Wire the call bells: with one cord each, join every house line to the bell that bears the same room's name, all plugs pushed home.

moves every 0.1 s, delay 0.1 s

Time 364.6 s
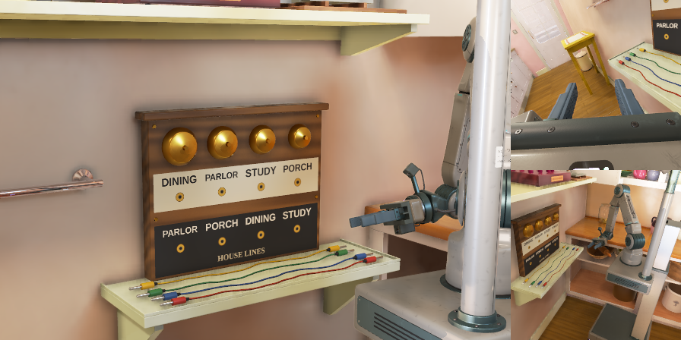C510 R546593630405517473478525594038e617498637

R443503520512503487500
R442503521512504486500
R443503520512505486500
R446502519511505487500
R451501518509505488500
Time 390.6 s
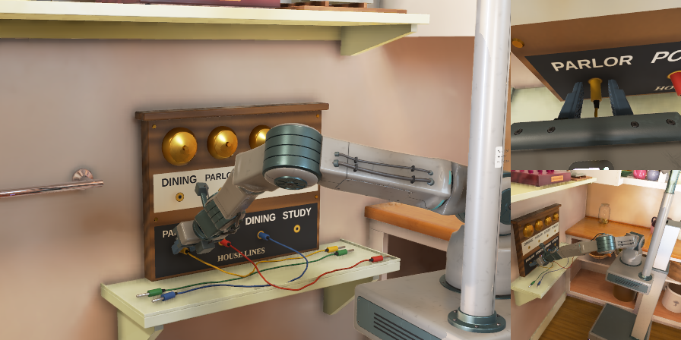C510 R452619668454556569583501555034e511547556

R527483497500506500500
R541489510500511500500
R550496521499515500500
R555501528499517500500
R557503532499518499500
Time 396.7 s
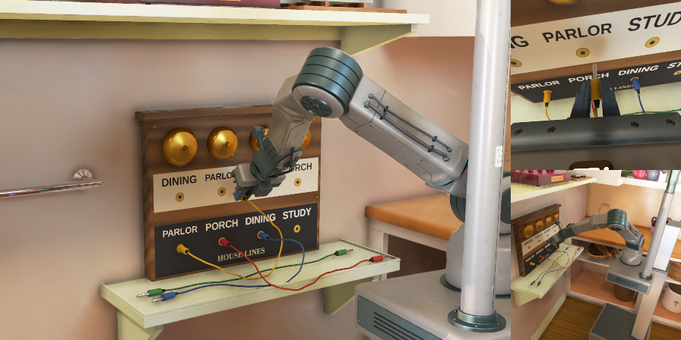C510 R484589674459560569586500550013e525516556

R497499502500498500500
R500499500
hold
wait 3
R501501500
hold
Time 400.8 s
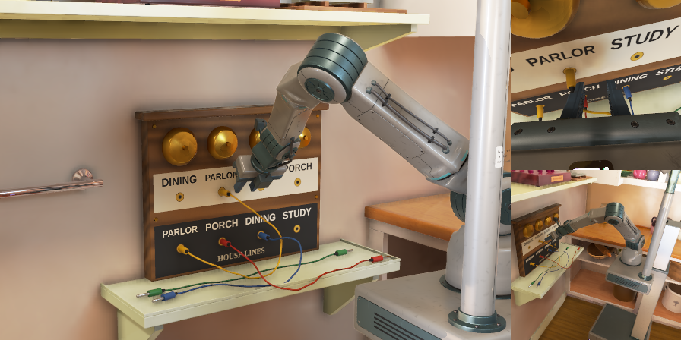C510 R490587683469560573592502538030e527510565

R548531525500526500500
R548530524500526500500
R548529525500526499500
R548530525500526499500
R548530524500526500500
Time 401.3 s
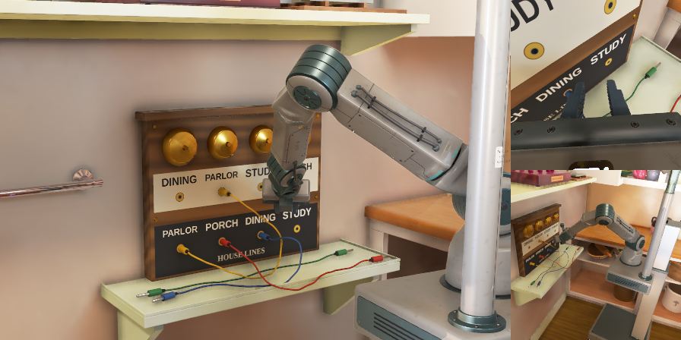C510 R516604696507560579599502490030e523515581

R548530523500526500500
R547530523500525500500
R544529521500523500500
R538528519500519500500
R526524514499512500500
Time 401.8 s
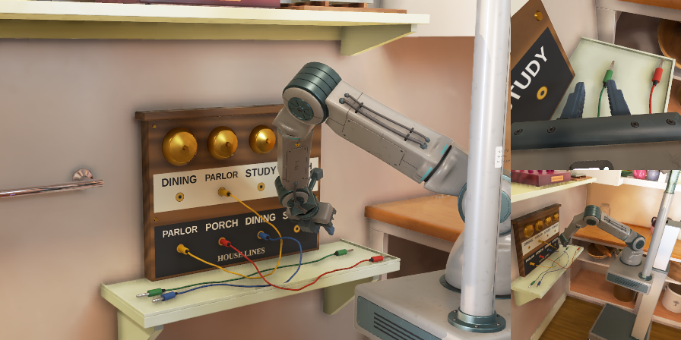C510 R542620709543560567584502446030e523524605

R515518510499506500500
R506509504
hold
hold
hold
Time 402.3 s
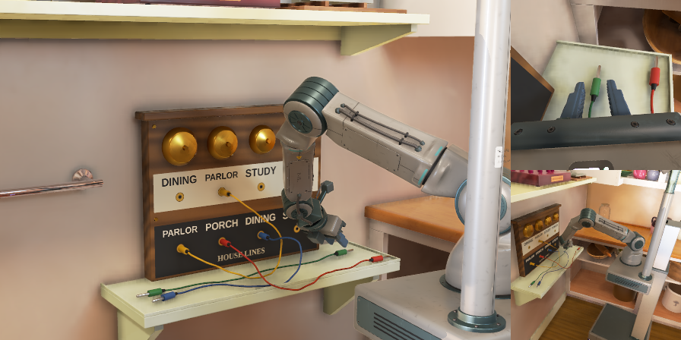C510 R549628713550561561577501436030e524531615

R502507504
R504515507
R505518508
R504515507
R503509504
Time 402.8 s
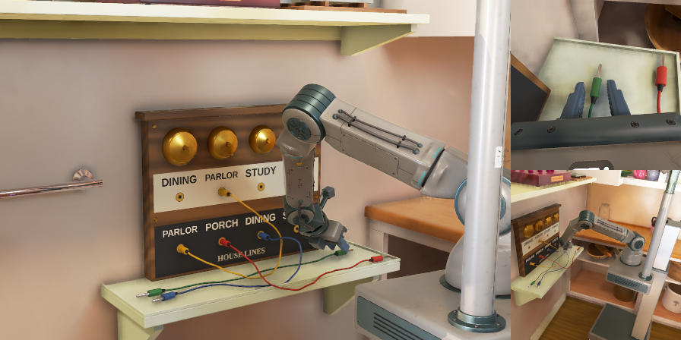C510 R551633716551561561577501436030e523535617

hold
hold
R500500500501500500470
hold
hold
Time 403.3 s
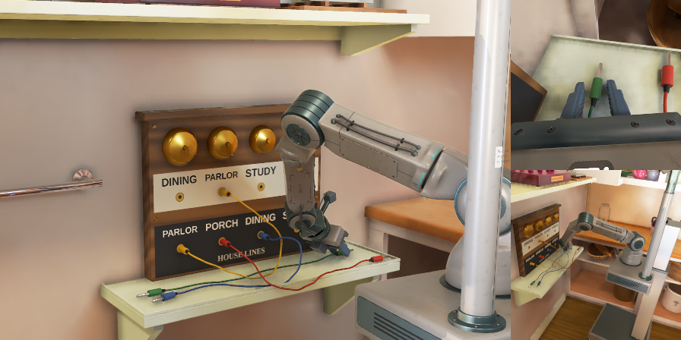C510 R552635717550561562577501436025e523538618

hold
hold
hold
R497491497500497500500
R494482494500494500500
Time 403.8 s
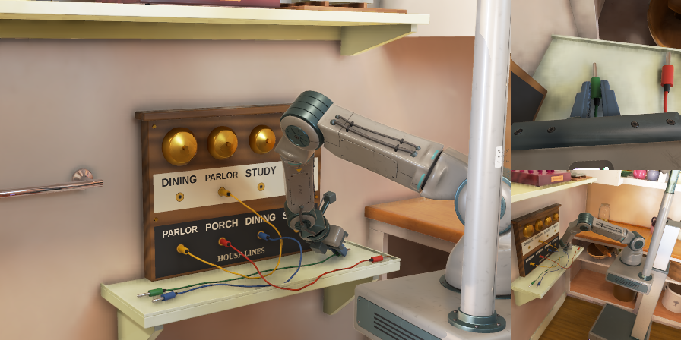C510 R551635717550560562577501436013e523538618

R492475491500487500500
R492473492500481500500
R492477493500476500500
R493483494500474500500e469542448
R490488493500474500500
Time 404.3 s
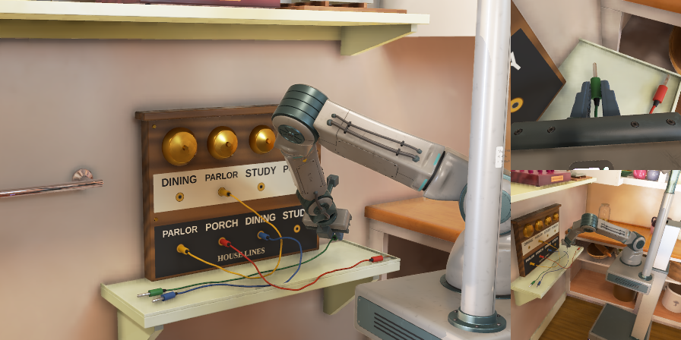C510 R547623713527561575593502464013e518534602

R485491492501473500500
R483494491501472500500
R482497490501471500500
R482499490500472501500e498534501
R482501489500472501500
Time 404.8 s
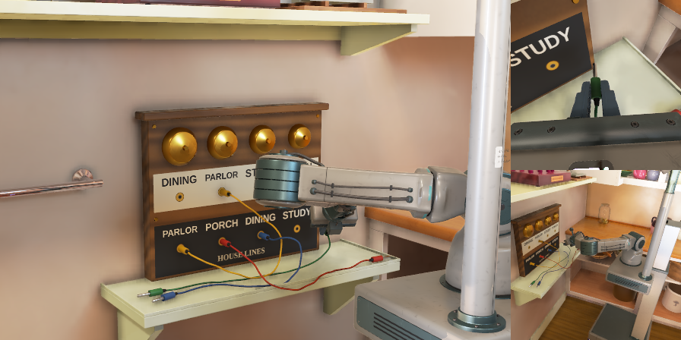C510 R539619708488559580599501515013e507563585

R482501490500474500500
R484500492500477501500
R487502500499483501500e503508519
R490503507499488500500
R494502507500494500500
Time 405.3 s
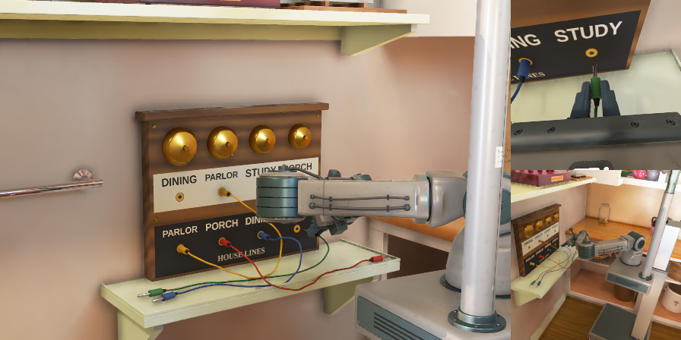C510 R531619705457559568585501553013e508571591

hold
hold
R497501505499500500500
R494501511
R493501513
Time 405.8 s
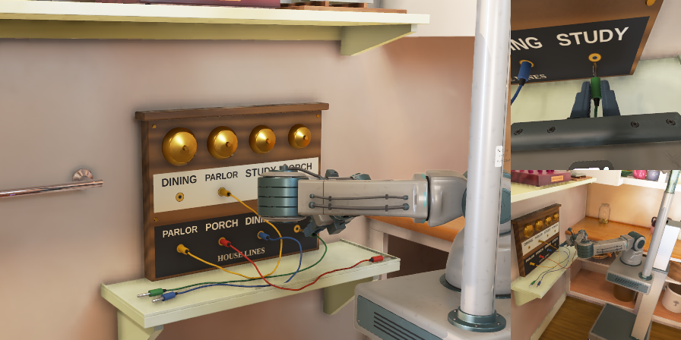C510 R529620708455559566583501556013e509572595

R492500513e502501508
R491499514e502501508
R489499516e502500508
R488499519e502502508
R487499519
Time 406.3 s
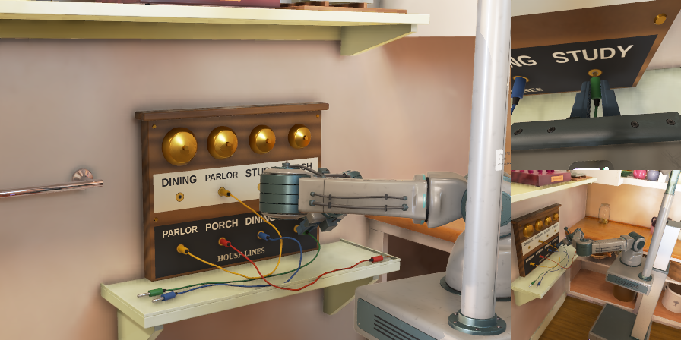C510 R525620714455561565583501556013e510571599

R489499516502500501500
R494499509
R497499504
R501499498
R502499497
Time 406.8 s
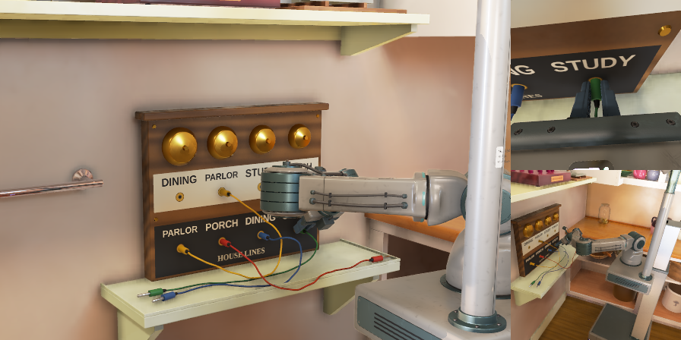C510 R523620716455561565583501556013e510571601

hold
hold
R502499498501500500517
hold
hold
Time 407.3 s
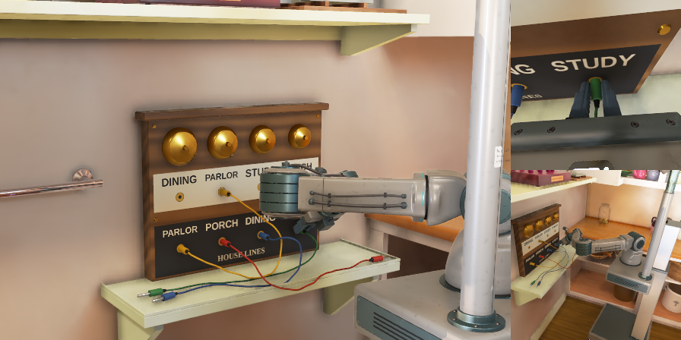C510 R524620716455560566583501556029e510571600

hold
hold
hold
R505492494500500500496e499498496
R510484488500502500500e497492490
R517483483500511500500
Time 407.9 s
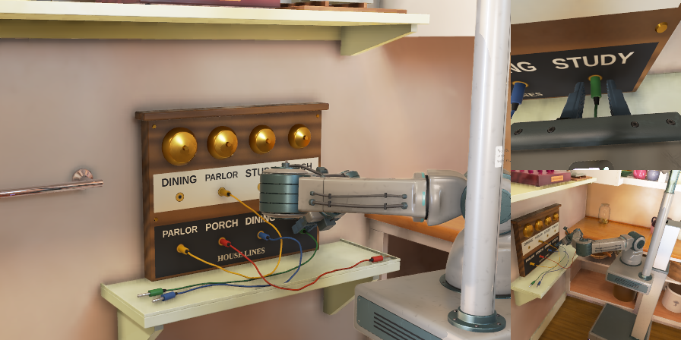C510 R524618715455560566583501556026e510571599

R523489482500520500500e494487467
R526496485500526500500e495490465
R527504489499529500500e497490470
R527507491499530500500
R528507491500530499500
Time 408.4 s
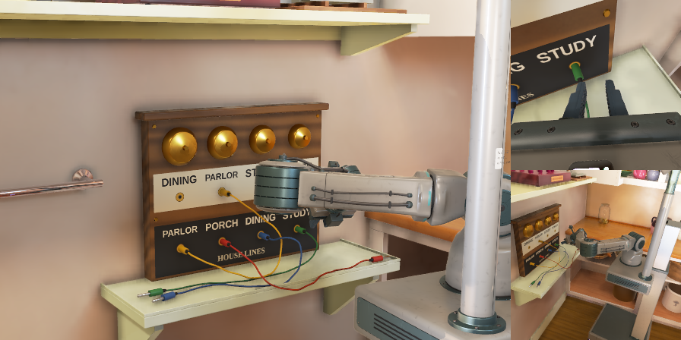C510 R536614707481560578597501523026e507565584

R528508492499531499500
R528509493499531500500
R526508495500527500500
R523507496500524499500
R520506497500523500500e546422561
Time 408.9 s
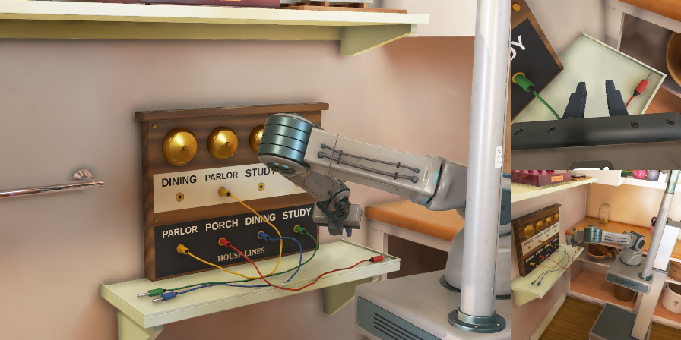C510 R551619702524561576595501468026e511542585

R522505498500526501500e548441563
R526505497500528501500
R526508494499528500500
R523511495499523500500
R518516499499514500500
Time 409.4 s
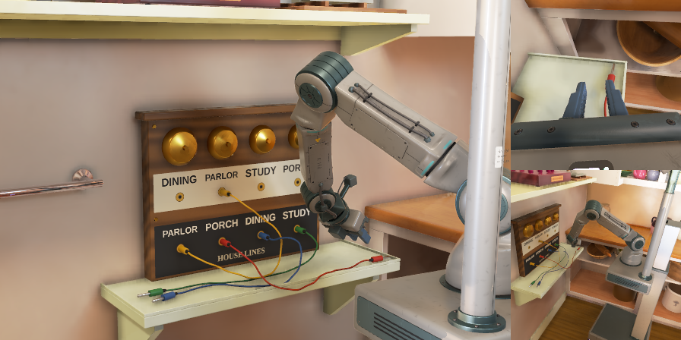C510 R564622700556561556569502428026e530518612

R512516502499507500500
R506509502
R502503501500500500500
hold
hold
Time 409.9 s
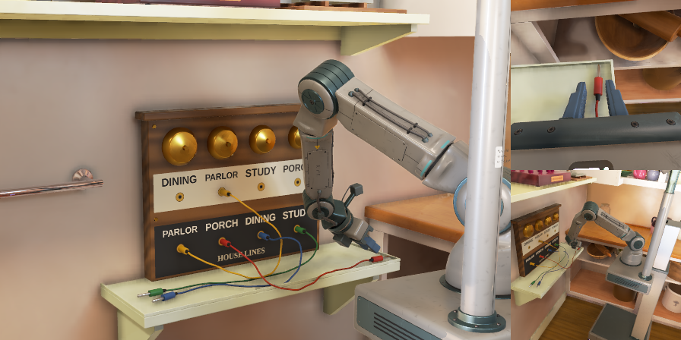C510 R569628701563562546558501419026e531522619

R506505504500503500500
R512511508500505500500
R510517507500504500500
R503518502
R500512499
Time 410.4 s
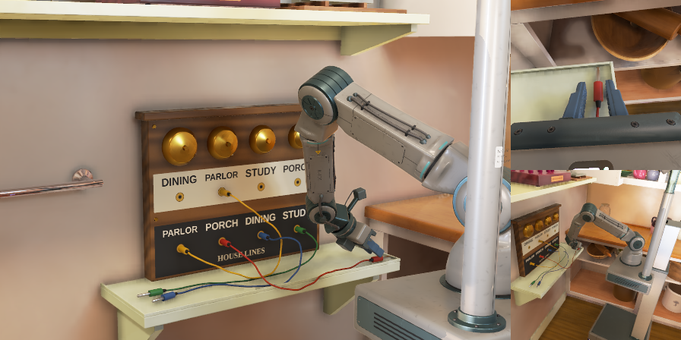C510 R573632703565562543554501416026e532526624

hold
hold
R500500501500500500474
hold
hold
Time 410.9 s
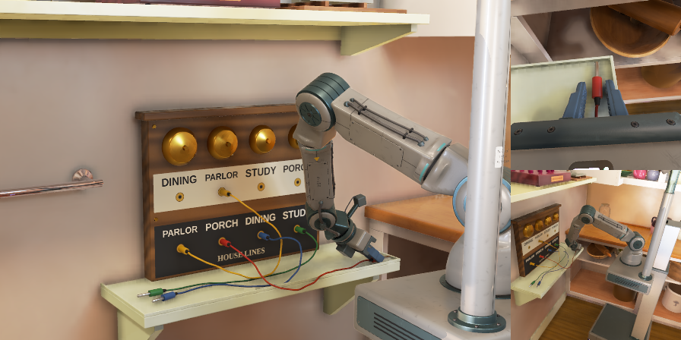C510 R572635703566562543554501416018e531529624

hold
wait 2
R496491497500497500500
R490481495500493500500
R483471496500486500500
R479468498500480500500
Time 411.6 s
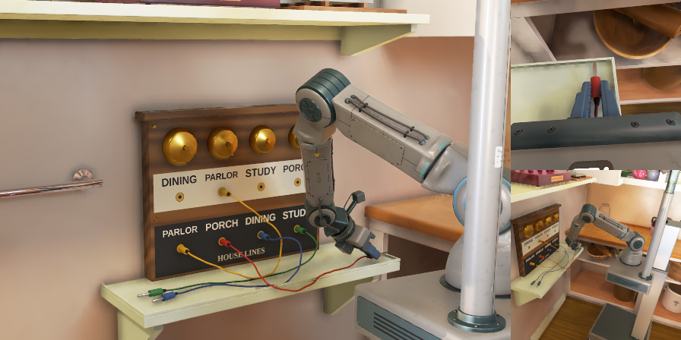C510 R570632702563562546558501419013e530525621

R476469500500475500500
R475472501500473500500
R478477501500475500500e475510450
R483481501500479500500e460540442
R483481500500480500500e455566441
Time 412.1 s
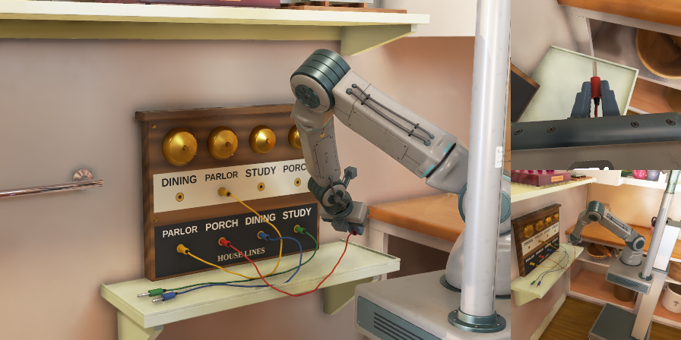C510 R558616702537562569587502451013e525519599

R478476500500476500500e464570450
R473471503501472500500e479553468
R473470504501471500500e491530488
R474472503501470501500e497512502
R475473502500470501500e501498512
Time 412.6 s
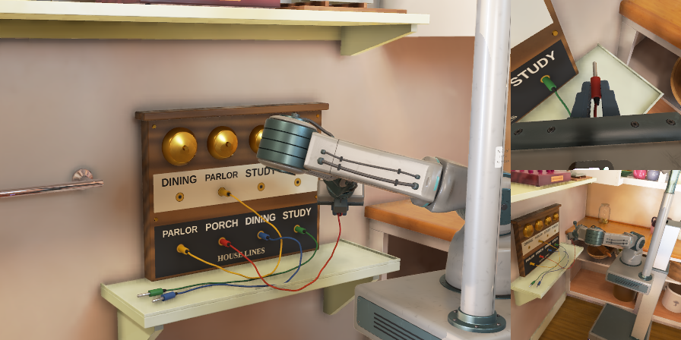C510 R546603702503562579600501496013e509546578

R475474502500471501500e504488517
R476475502500473501500e507482521
R479479504500476500500e508482523
R483488508499481500500e507488525
R488496510499488501500
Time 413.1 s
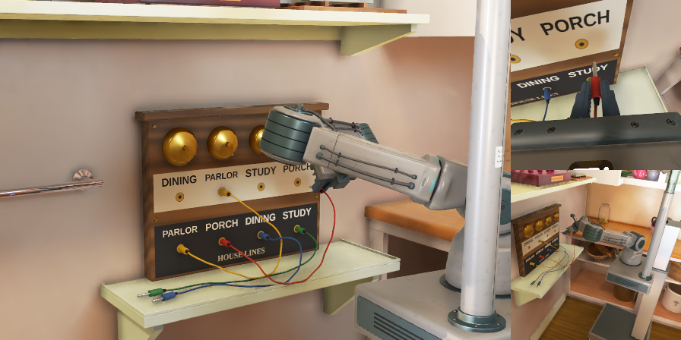C510 R533589703464561570589500546013e512541586

R494500507500494501500
hold
hold
R497500505
R494499510
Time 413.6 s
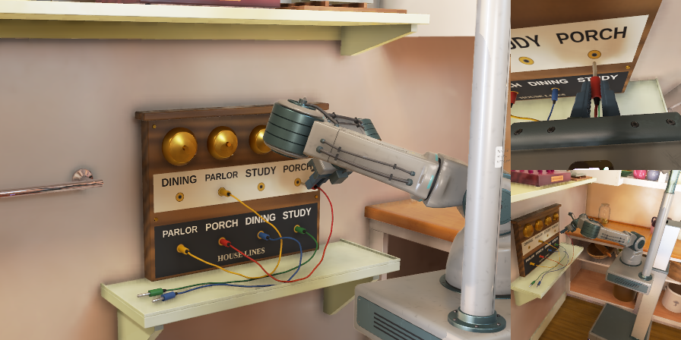C510 R530588706455561565583501556013e513539592

R493499513
R492500513e500505507
R490500514e500507509
R490500516
R489499518501500500500
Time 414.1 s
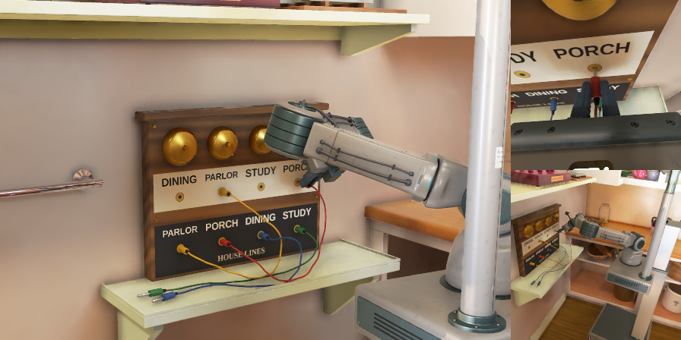C510 R526588712456561565583501556013e513541596

R488499518
R490499515
R494499509
R498500503e499504500
R502500498e498503496
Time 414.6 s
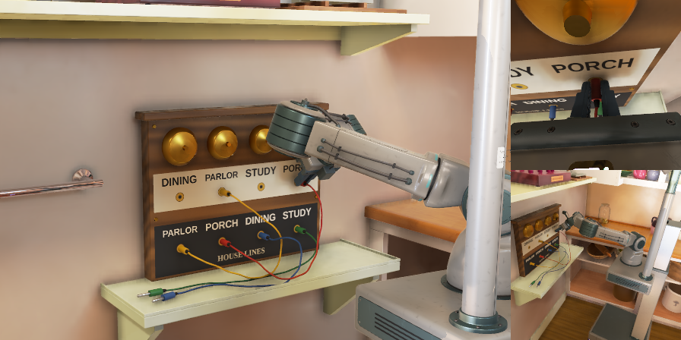C510 R523588716456563564583501556013e514540599

R502500497e498502496
R502499497e499501498
hold
hold
R502499497500500500521
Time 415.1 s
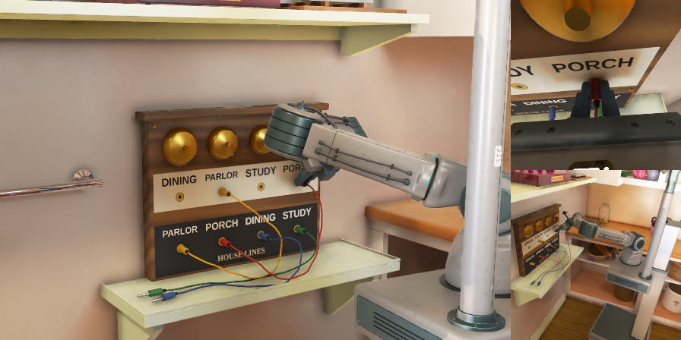C510 R523588716456561566583501556013e513541598

hold
hold
hold
hold
hold
R503493495
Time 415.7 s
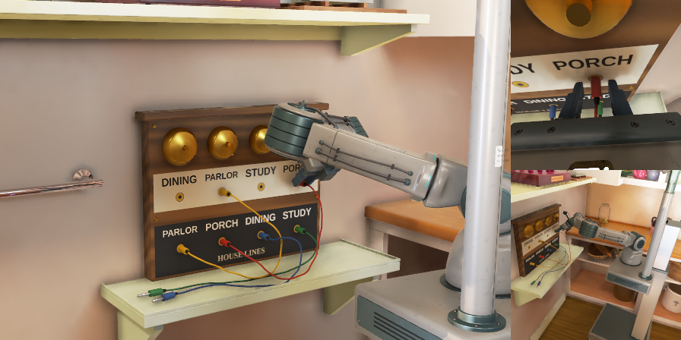C510 R524588715456561566583501556034e513541597

R504486487500499500500
R495487475500495500500e500490481
R482493467500491500500e498494474
R468499462500488500500e497496469
R459501461500486500500e497497467
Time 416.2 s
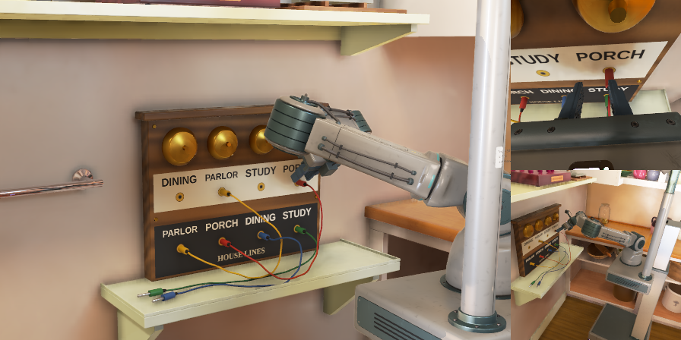C510 R521584706451561562579500561034e513537590

R454502460500486500500e498499467
R453501460499485500500e499499467
R454499460499485500500e501499470
R455499461500485500500e502499471
R454501460500485500500e502500473
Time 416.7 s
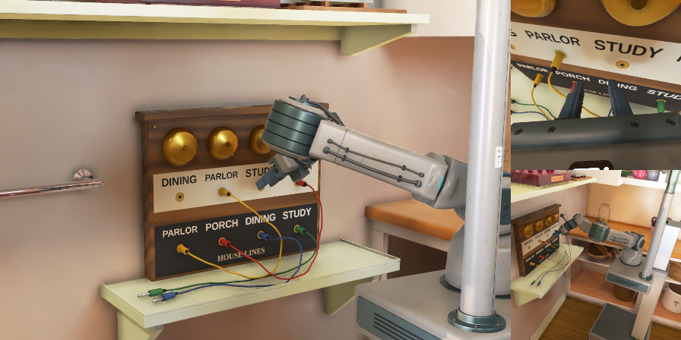C510 R497584684437561547560501580034e512537572

R454505460500485500500e502501476
R456511461500484500500e500506480
R457516462500484500500e499510485
R458522463500484500500e498513489
R461529465499484500500e496517493
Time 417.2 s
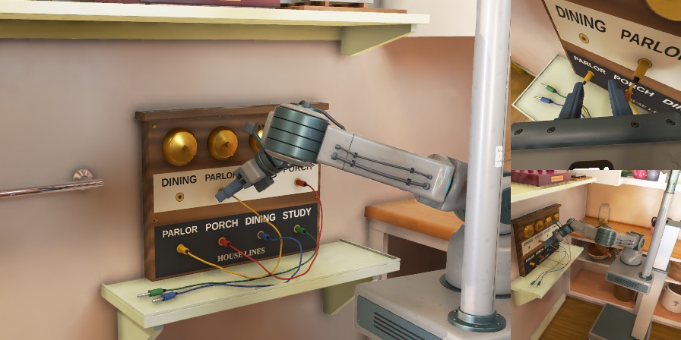C510 R473588663426561527535500594034e513539560

R465536468499484500500e494522499
R467541471500484500500e494523500
R470544473500485500500e494526502
R472544474500485500500e494528503
R474543477500487500500e494529506
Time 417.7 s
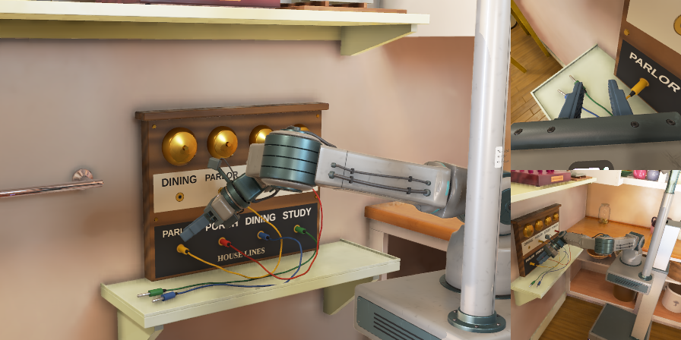C510 R453608645422562504506500600034e510551558

R476540481500489500500e495527507
R482531487500493500500e497521505
R489521494500497500500e498515505
R495510498
hold
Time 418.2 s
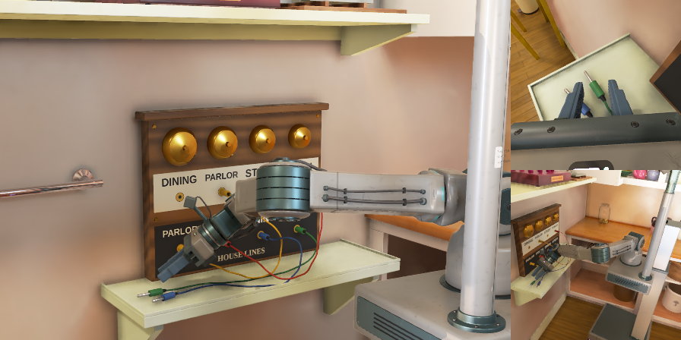C510 R442627636422562491489501599034e508564561

hold
hold
hold
R496502500500503500500
R492505500500506500500
R491509500500507500500
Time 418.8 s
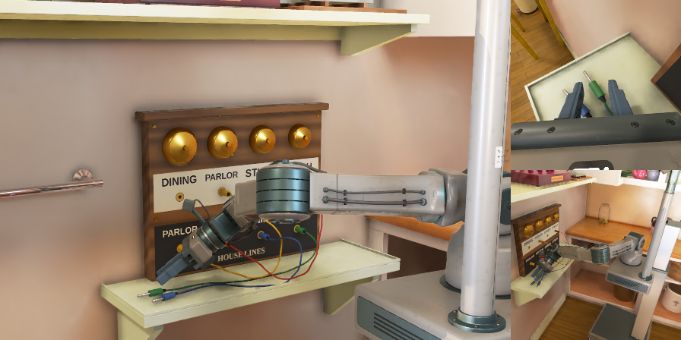C510 R441628637422562493491500600034e508564560

R493513500500506500500
R497515500500504500500
R499514500e500511498
R500508500
R500502500
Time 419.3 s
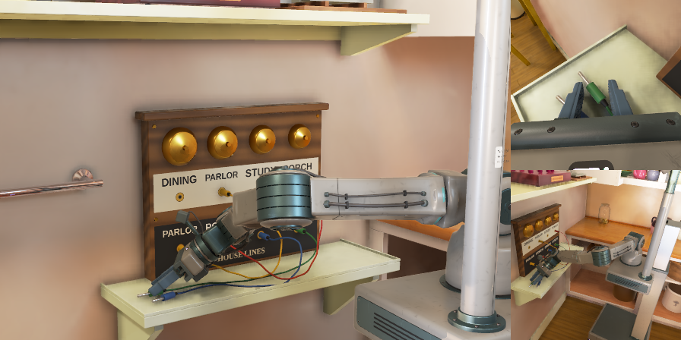C510 R438634636422562499500501600034e508567558

hold
R501500500500500500466
hold
hold
hold
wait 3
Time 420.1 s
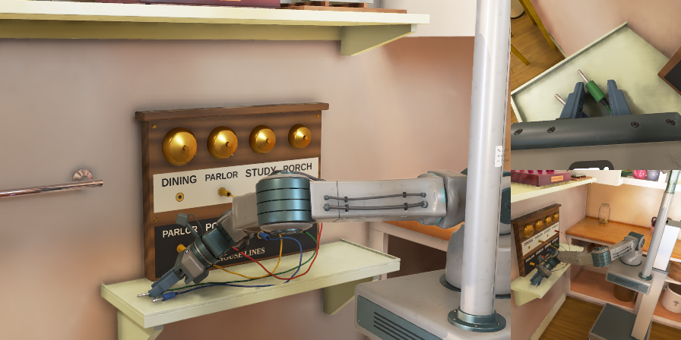C510 R438635636422562499499501600017e508568558

hold
hold
hold
hold
hold
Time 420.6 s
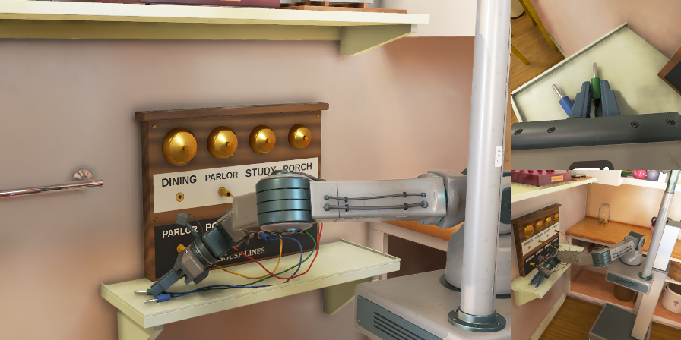C510 R438635636422562499499501600013e508568558

hold
R505491501500502500500
R510480502500505500500
R516467504500508500500e505476484
R521460509500511500500e506473485
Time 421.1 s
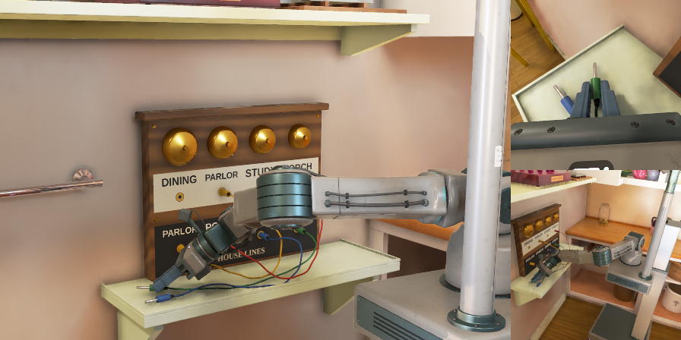C510 R440631637421562502503501600013e509564556

R524453514500513500500e508468485
R527450519500514500500e509465488
R530450521500515499500e510465491
R532452522499516499500e511466492
R535455524499516500500e511469495
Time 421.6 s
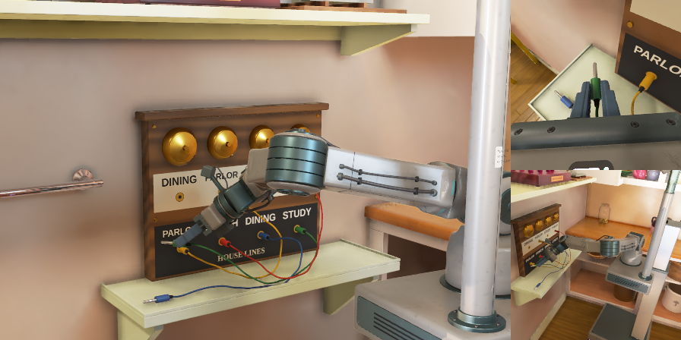C510 R455604646425562523529501596013e514543548

R538458526500516500500e511471497
R541466529500516500500e508477501
R545475532500516500500e505483506
R548485535500516500500e501489511
R549492537500515499500e498494517
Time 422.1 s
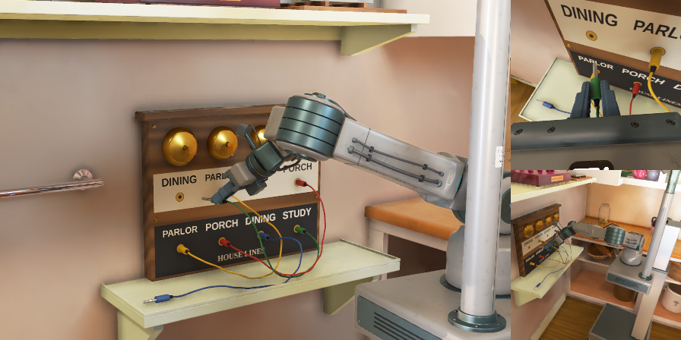C510 R475586659434562541554502584013e518533549

R548498539500515499500e495498522
R546503540500515500500e493502526
R541506540500514500500e492505528
R534508538500513500500e492507528
R521508531500511500500
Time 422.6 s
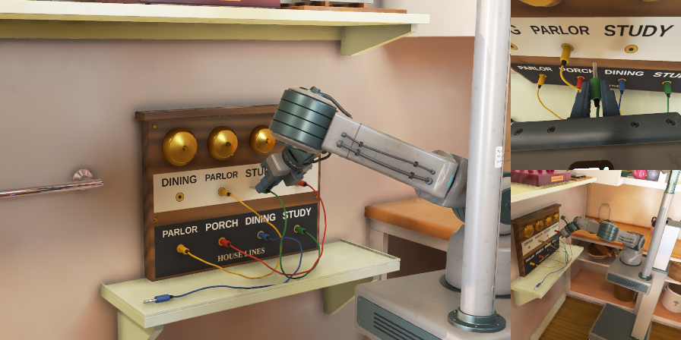C510 R500586680448563558575502566013e515532562

R508506522500508500500
R502502511501505500500
hold
R500500500500500500500
R499500500
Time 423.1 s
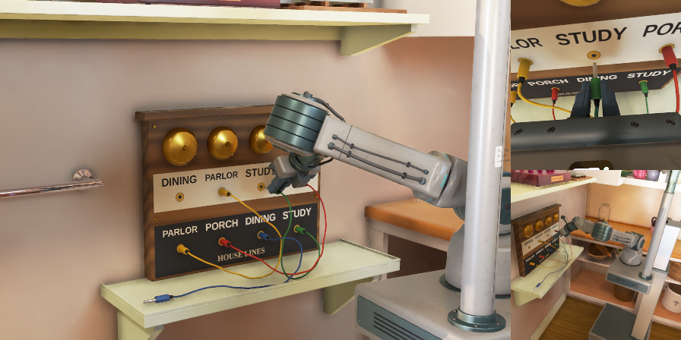C510 R506588690456563564583502556013e513534568

hold
hold
hold
R497500505
R494500510
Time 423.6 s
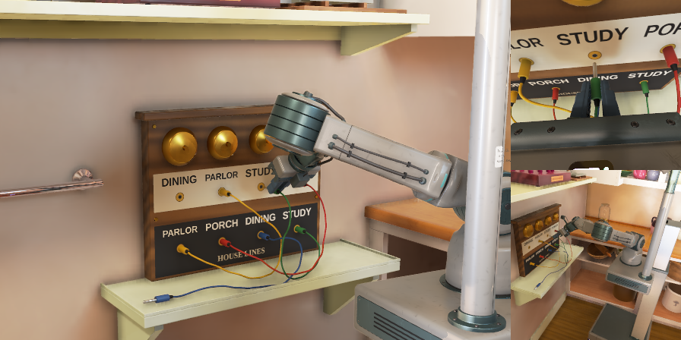C510 R505588690455563564583502556013e513534569

R493500513e498504511
R492500513e497506510
R491500515e498504511
R489500516e498505513
R488500518501500500500
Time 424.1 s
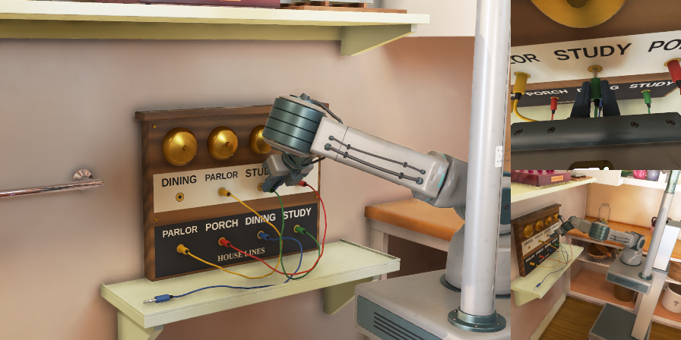C510 R502588697456563564583502556013e512536574

R487500519
R489500516
R493500509
R498500503
R501500497
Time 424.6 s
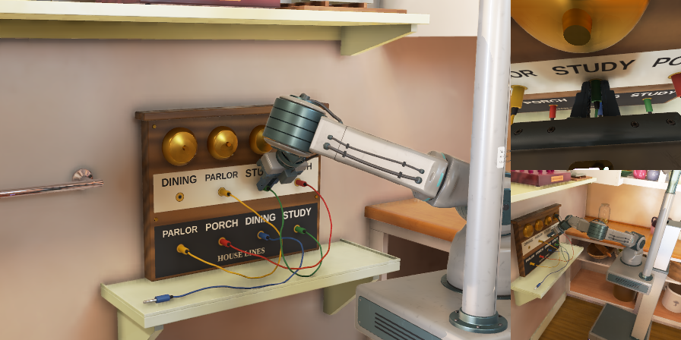C510 R499588700457564563583501556013e512536578

R502500496
hold
hold
R503500498499500500521
hold
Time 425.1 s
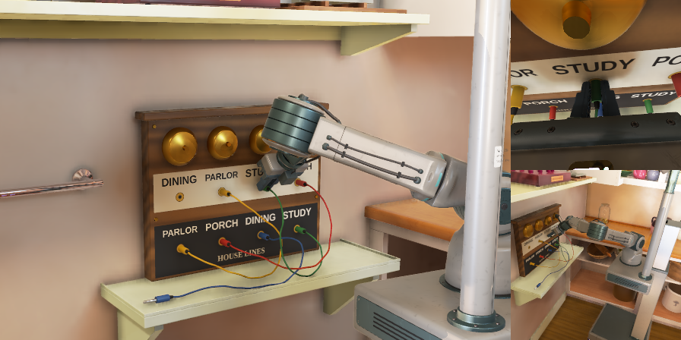C510 R499588700456562564583501556013e512536577

R502499498500500500500
hold
hold
hold
R503492494500500500496e501497494
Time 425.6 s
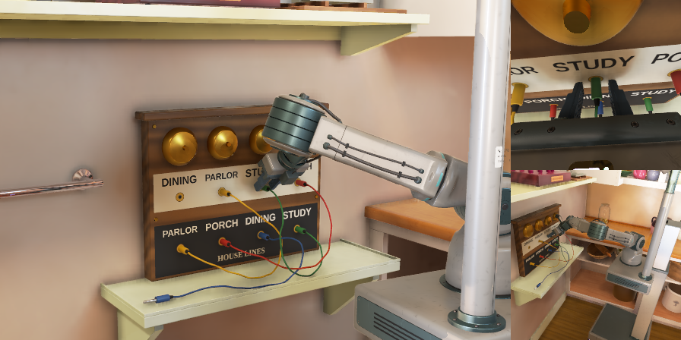C510 R500588699456563564583501556034e512536576

R505485487500498500500e503492487
R501480474500494500500
R493481462500489500500
R481489453500484501500e509487470
R472499449501479501500e506495472
